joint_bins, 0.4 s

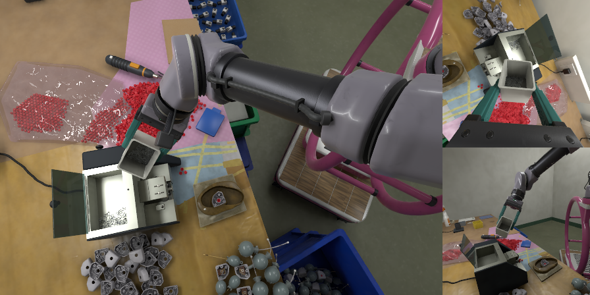R joints 14 65 -61 101 92 63 23, 688 -640 973, 49 -30 -82, 13 -90 41, 60. Camera 760 -444 1505, -28 -9 -96, -47 88 5

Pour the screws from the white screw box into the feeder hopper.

120 138 118 110 119 106 154 158
